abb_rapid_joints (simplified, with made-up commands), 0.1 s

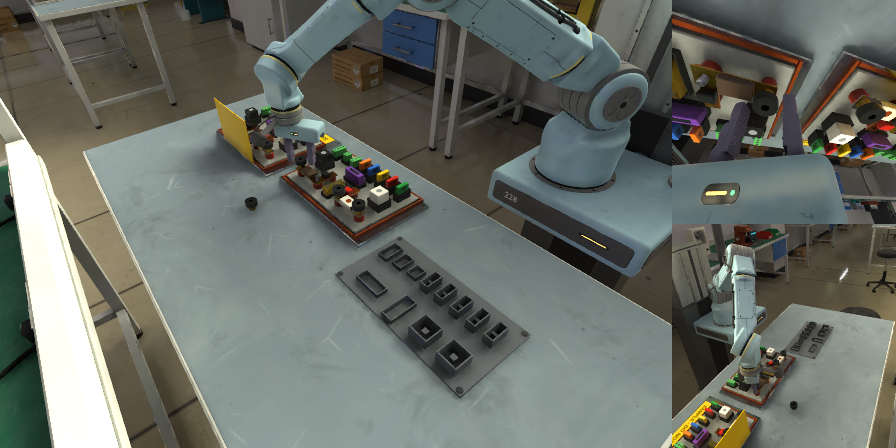R joints 27 51 -24 81 7 61 75, 516 -396 66, 0 0 -100, 51 -86 0, 41. Torso joints 491. Base. Camera 871 320 533, -41 -64 -65, -81 58 -6
MoveAbsJ [27.2,51.3,-24.0,81.3,7.4,61.1,74.8], v10, fine, tool0;
g_MoveTo 40.9;
Set_torso [490.6];
Set_base [0.0,0.0,0.0];

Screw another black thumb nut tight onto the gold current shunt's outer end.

MoveAbsJ [30.6,50.4,-16.7,80.8,0.7,59.7,53.6], v300, fine, tool0;
Set_base [0.0,0.2,0.0];
